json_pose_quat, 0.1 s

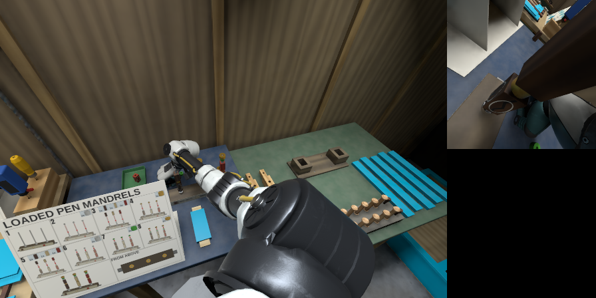R 509 -382 800, 3 -2 -100, 67 74 0, 1, tips 18 34 106, 18 57 108, 7 44 66, -10 40 59, -21 40 53. Base. Head -58 45. Camera 36 -74 1552, 38 -60 -71, -85 -53 0
{"arm": {"position": [0.509, -0.382, 0.800], "rotation": [0.017, 0.358, 0.934, -0.004], "gripper": 0.001, "thumb": [0.018, 0.034, 0.106], "index": [0.018, 0.057, 0.108], "middle": [0.007, 0.044, 0.066], "ring": [-0.010, 0.040, 0.059], "little": [-0.021, 0.040, 0.053]}, "base": [0.000, 0.000, 0.000], "head": [-1.009, 0.782]}

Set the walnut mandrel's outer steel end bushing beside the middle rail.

{"arm": {"position": [0.509, -0.385, 0.814], "rotation": [0.017, 0.360, 0.933, -0.013], "gripper": 0.000, "thumb": [0.018, 0.037, 0.104], "index": [0.019, 0.054, 0.106], "middle": [0.007, 0.044, 0.064], "ring": [-0.010, 0.041, 0.058], "little": [-0.021, 0.041, 0.053]}}
